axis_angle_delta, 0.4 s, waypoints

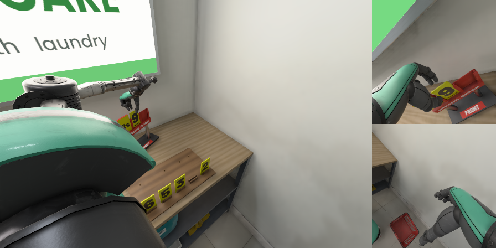R 249 -291 579, 0 0 -100, 99 17 0, 96, tips 15 -12 123, 21 106 124, 4 106 125, -13 107 122, -28 104 102. L 306 775 284, -5 8 -100, 27 -96 -9, 36, tips 15 -21 125, 24 -72 125, 6 -72 126, -10 -40 66, -21 -39 59. Base. Head 48 36. Camera 61 66 686, 54 60 -59, 74 -67 0

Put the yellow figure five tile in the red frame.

right position: -0.1 0.0 0.0; thumb: 0.0 0.0 0.0
left position: -1.6 -7.8 0.1; rotation: -0.18 -0.15 -0.97 4.6; gripper: 3.6; thumb: 0.0 0.0 0.0; index: -0.1 0.0 0.0; middle: 0.0 0.0 0.0; ring: 0.0 0.0 0.0; little: -0.1 0.0 -0.1
head: -0.1 -0.1
